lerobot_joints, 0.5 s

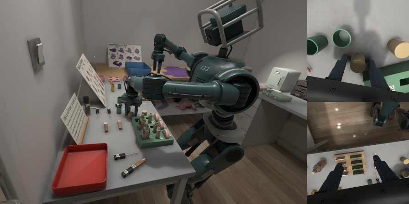R joints 105 81 -78 127 109 -110 30, 310 -330 1031, 0 0 -100, -34 94 0, 68. L joints 90 5 -105 81 93 -75 150, 455 -39 825, 0 -1 -100, -96 26 0, 46. Torso joints 336. Base. Camera 404 765 1305, -8 -90 -43, -99 4 11
{"right_j1.pos": 104.9, "right_j2.pos": 81.0, "right_j3.pos": -78.0, "right_j4.pos": 127.2, "right_j5.pos": 108.9, "right_j6.pos": -109.5, "right_j7.pos": 30.1, "right_grip.pos": 61, "left_j1.pos": 90.2, "left_j2.pos": 5.1, "left_j3.pos": -104.7, "left_j4.pos": 80.5, "left_j5.pos": 92.7, "left_j6.pos": -75.3, "left_j7.pos": 149.7, "left_grip.pos": 42, "t1.pos": 336.2, "forward.pos": 0.0, "left.pos": 0.0, "turn_left.pos": 0.0}

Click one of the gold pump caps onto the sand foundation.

{"right_j1.pos": 104.9, "right_j2.pos": 81.0, "right_j3.pos": -78.0, "right_j4.pos": 127.2, "right_j5.pos": 108.9, "right_j6.pos": -109.5, "right_j7.pos": 30.0, "right_grip.pos": 61, "left_j1.pos": 89.8, "left_j2.pos": 5.1, "left_j3.pos": -104.9, "left_j4.pos": 80.4, "left_j5.pos": 92.3, "left_j6.pos": -74.9, "left_j7.pos": 150.3, "left_grip.pos": 20, "t1.pos": 336.2, "forward.pos": 0.0, "left.pos": 0.0, "turn_left.pos": 0.0}
